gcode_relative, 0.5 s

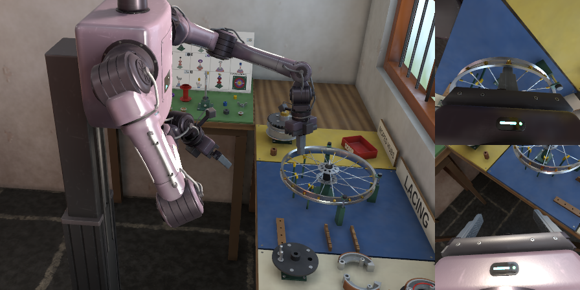R 259 158 171, 49 44 -75, 67 -74 0, 110. L 555 345 102, 11 -14 -98, 80 60 0, 0. Base. Camera 314 -1125 952, -3 87 -50, 100 6 4

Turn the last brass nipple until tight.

T2 G91 G1 X3.8 Y3.1 Z5.9 A0.0 B-0.2 C-2.3 S0.2
